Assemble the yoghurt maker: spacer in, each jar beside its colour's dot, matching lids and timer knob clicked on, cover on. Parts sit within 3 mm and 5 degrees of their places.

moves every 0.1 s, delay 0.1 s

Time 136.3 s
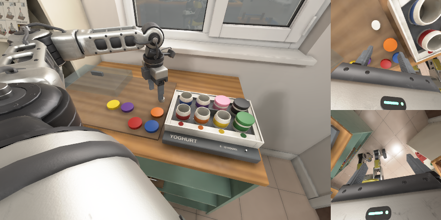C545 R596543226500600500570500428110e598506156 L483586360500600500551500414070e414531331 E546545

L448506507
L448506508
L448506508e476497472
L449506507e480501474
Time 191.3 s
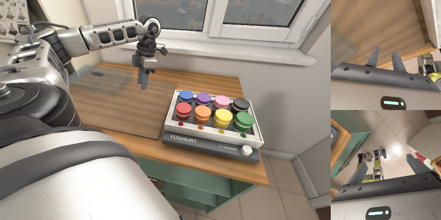C545 R596543226500600500570500428110e598506156 L468580370476597490539500408036e420531335 E546545

L456500531499512504500
L456500531500512504500
L456500531500513503500
L457500531500513503500
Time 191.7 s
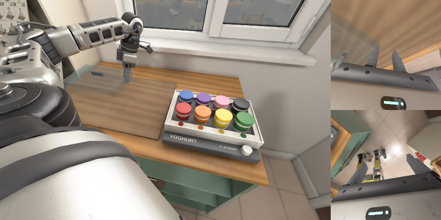C545 R596543226500600500570500428110e598506156 L448581383470595493521500402036e417531333 E546545

L457501531500512504500
L456501531500512504500
L457500532501513503500
L457500532501513503500
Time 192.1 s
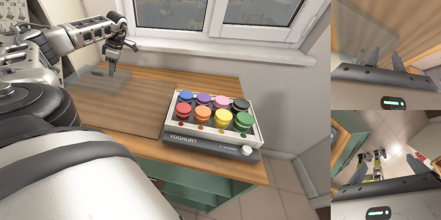C545 R596543226500600500570500428110e598506156 L428581397464593498503499400036e417531333 E546545

L458500532501513504500
L460500532501512504500e512499509
L465500528501511503500e513498509
L472500523502509502500e513500509
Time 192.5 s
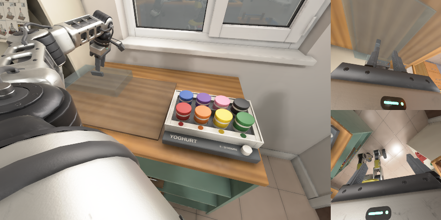C545 R596543226500600500570500428110e598506156 L410581410460592505485499401036e422531336 E546545

L480503517502506502500e512502507
L487507512501504502500e512502506
L494510507501503501500
L499510503
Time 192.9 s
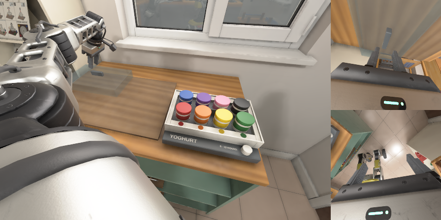C545 R596543226500600500570500428110e598506156 L401583416459591509477500403036e427532339 E546545

L500507501
hold
hold
hold
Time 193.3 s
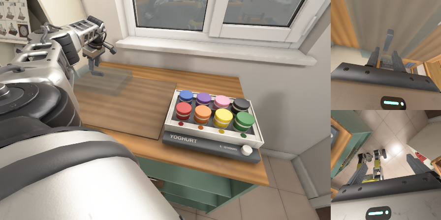C545 R596543226500600500570500428110e598506156 L401585417458590510476500403036e427532339 E546545

hold
L501505500
L502511500
L502516500
L501518500
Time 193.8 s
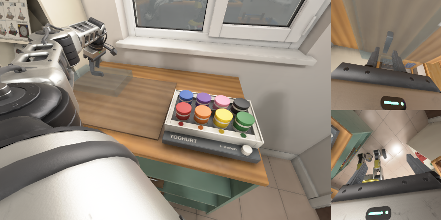C545 R596543226500600500570500428110e598506156 L402588417459590510476500403036e427534339 E546545

L501515499
L500509500
L500504500
hold
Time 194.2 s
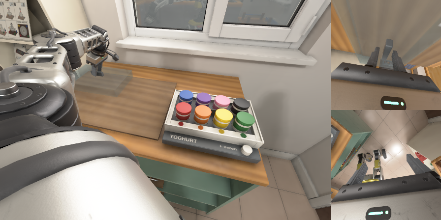C545 R596543226500600500570500428110e598506156 L402594417458590510476500403036e428535339 E546545

hold
L500500500500501500471
L500500500
L500500500500500500500
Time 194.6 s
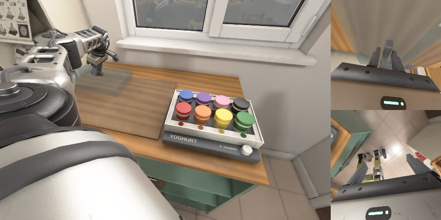C545 R596543226500600500570500428110e598506156 L402594417459590511475500403016e427535339 E546545

hold
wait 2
L500493500
L500485500
L503471498
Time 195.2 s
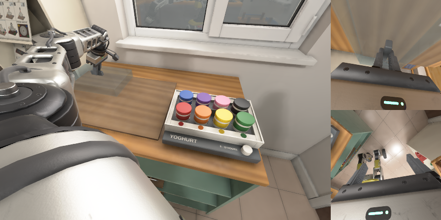C545 R596543226500600500570500428110e598506156 L402591416459590510476500403016e427534339 E546545

L509460495
L520460489
L532467484
L540479480
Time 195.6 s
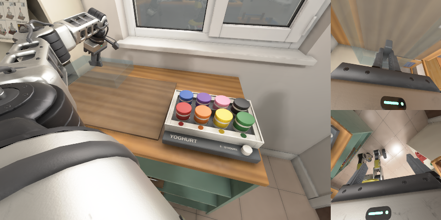C545 R596543226500600500570500428110e598506156 L409577413459590511476500403016e422531336 E546545

L544488477
L546493475
L547495475
L547496475
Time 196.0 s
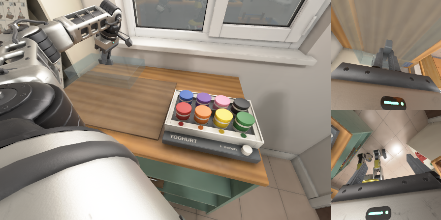C545 R596543226500600500570500428110e598506156 L430571402458590511476501403016e418530333 E546545

L548496475
L548496475499500500500
L547496475
L547496476e516497510
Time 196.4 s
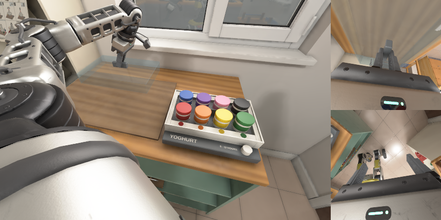C545 R596543226500600500570500428110e598506156 L450570391458590511476500403016e422530336 E546545

Re499498499 L548496476e519494511
Re499500500 L548496475e521490511
L547494475e525486511
L547494475e526484510
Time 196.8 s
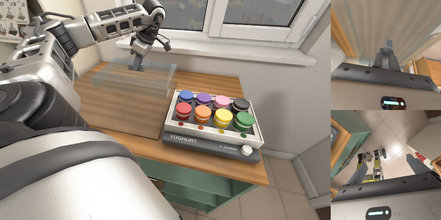C545 R596543226500600500570500428110e598505156 L471568380458590510476500403016e431526341 E546545

L547495475e530485510
L546495476500500500500e532487509
L547495476e534485507
L547495475e539480505
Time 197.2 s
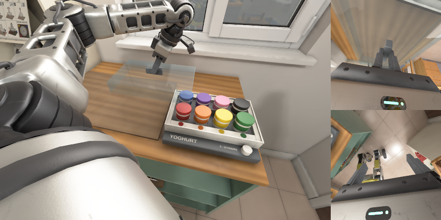C545 R596543226500600500570500428110e598505156 L491566370458590510477500403016e445519345 E546545

L547494475e540474501
L546495476e542474498
L546495476e544472493
L546494476e545476490
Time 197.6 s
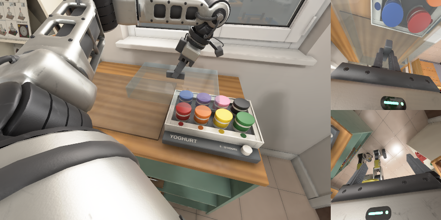C545 R596543226500600500570500428110e598505156 L509565360458590510477500403016e459511345 E546545

L546494476e544487490
L546495476e544495490
L545498477500500500500e544499488
L541507478e540503487
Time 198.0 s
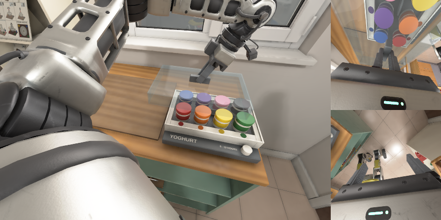C545 R596543226500600500570500428110e598505156 L532563348458590510477500403016e484505339 E546545

L535517482e534510489
L522526488e524515494
L511531494e513517499
L504525498e506513501
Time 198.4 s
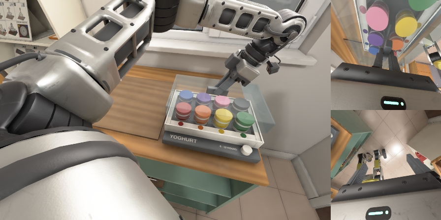C545 R596543226500600500570500428110e598505156 L543573342458590510477500403016e495510336 E546545

L501514500e502507501
L500505500e501502500
hold
hold
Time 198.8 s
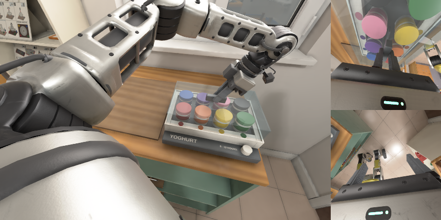C545 R596543226500600500570500428110e598505156 L543578342458590510477500403016e496512336 E546545

hold
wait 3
L500502499
L500505499
L499506500
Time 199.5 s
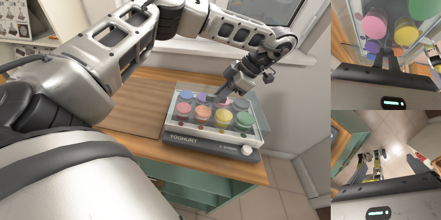C545 R596543226500600500570500428110e598505156 L543579342459590510477500403016e496513336 E546545

L499505500
L499504500
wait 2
L500500500
L500497500
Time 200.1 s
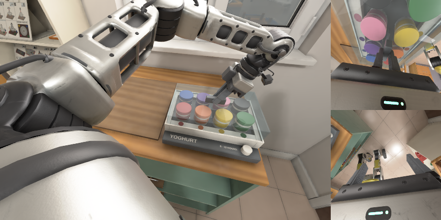C545 R596543226500600500570500428110e598505156 L543579342460591510477500403016e495513336 E546545

L500495500
L500493500
hold
hold
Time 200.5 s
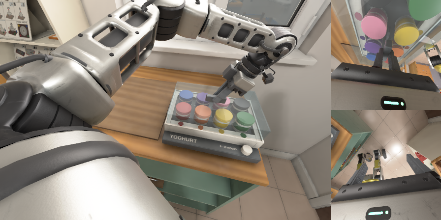C545 R596543226500600500570500428110e598505156 L543578342458590510477500403016e496512336 E546545

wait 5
L499501499
L499504499
L499506499
L500505500
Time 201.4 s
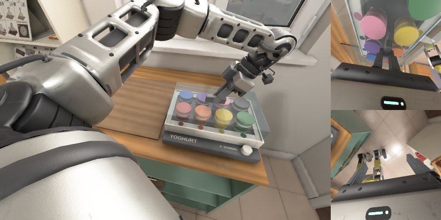C545 R596543226500600500570500428110e598505156 L543579342458590510477499403016e496513336 E546545

L500504500
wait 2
L500500500
L501498500502501500500
L501495500
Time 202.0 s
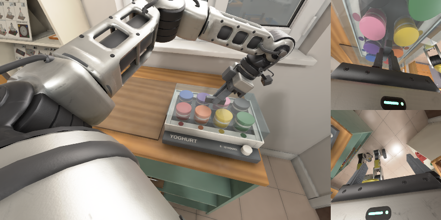C545 R596543226500600500570500428110e598505156 L543579342458590509476499403016e496513336 E546545

L501493500
hold
hold
hold
